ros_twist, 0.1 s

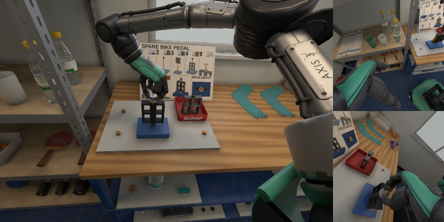R 515 -208 1030, 0 0 -100, -54 -84 0, 20, tips 14 27 124, 24 63 125, 6 61 125, -10 43 56, -22 42 51. L 401 346 1209, -31 -29 -91, -95 13 29, 96, tips 15 12 123, 21 -106 124, 4 -106 125, -13 -107 122, -28 -104 102. Base. Head -28 32. Camera 142 -42 1290, 67 -40 -63, -47 -88 7

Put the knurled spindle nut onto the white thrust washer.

right_twist: {linear: {x: 0.000, y: 0.000, z: 0.000}, angular: {x: 0.00, y: 0.00, z: 0.97}}
right_gripper: {position: 0.021}
right_thumb: {thumb_x: 0.000, thumb_y: -0.021, thumb_z: -0.001}
right_index: {index_x: 0.000, index_y: 0.022, index_z: 0.001}
right_middle: {middle_x: 0.000, middle_y: 0.021, middle_z: 0.000}
right_ring: {ring_x: 0.000, ring_y: 0.000, ring_z: 0.000}
right_little: {little_x: 0.000, little_y: 0.000, little_z: 0.000}
left_twist: {linear: {x: 0.000, y: 0.000, z: 0.000}, angular: {x: 0.00, y: 0.00, z: 0.00}}
left_gripper: {position: 0.096}
left_thumb: {thumb_x: 0.000, thumb_y: 0.000, thumb_z: 0.000}
left_index: {index_x: 0.000, index_y: 0.000, index_z: 0.000}
left_middle: {middle_x: 0.000, middle_y: 0.000, middle_z: 0.000}
left_ring: {ring_x: 0.000, ring_y: 0.000, ring_z: 0.000}
left_little: {little_x: 0.000, little_y: 0.000, little_z: 0.000}
cmd_vel: {linear: {x: 0.000, y: 0.000}, angular: {z: 0.00}}
head: {pan: 0.00, tilt: 0.00}
